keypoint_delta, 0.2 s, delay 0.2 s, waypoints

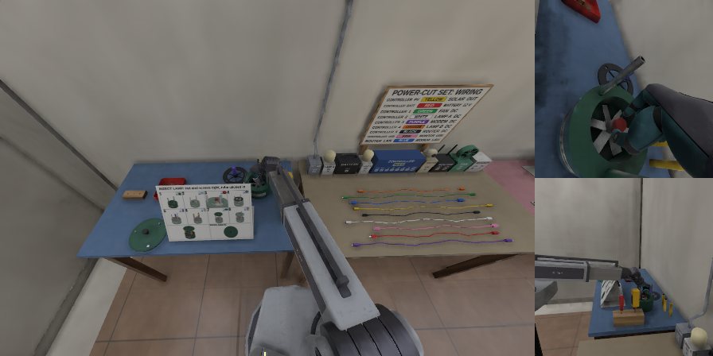R -56 799 661, 10 99 6, -73 3 68, 4, tips 16 29 122, 15 65 123, 7 33 73, -8 29 67, -17 30 59. Base. Camera 893, 0 77 64, 100 0 0

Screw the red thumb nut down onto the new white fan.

R499506501497500499506499496t500507498i501494499m500500503r500500500l501501502 B500500500
